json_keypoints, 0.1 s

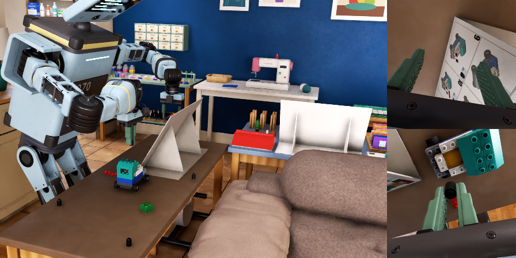R 325 -76 172, 1 0 -100, -12 -99 0, 14. L 311 399 158, -1 0 -100, 100 1 -1, 70. Base. Camera 1010 -1412 655, -29 92 -28, 95 32 4
{"right": {"points": [323.9, -75.2, 291.5, 327.0, -58.7, 171.4, 322.8, -92.7, 171.6]}, "left": {"points": [311.9, 399.1, 278.1, 356.4, 399.6, 157.9, 266.1, 398.5, 158.4]}, "base": [0.0, 0.0, 0.000]}

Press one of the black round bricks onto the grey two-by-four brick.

{"right": {"points": [310.4, -47.1, 257.7, 311.6, -37.1, 137.7, 311.0, -57.1, 137.7]}, "left": {"points": [312.0, 399.0, 278.3, 356.4, 399.4, 158.0, 266.1, 398.4, 158.6]}, "base": [-0.2, -0.2, 0.000]}
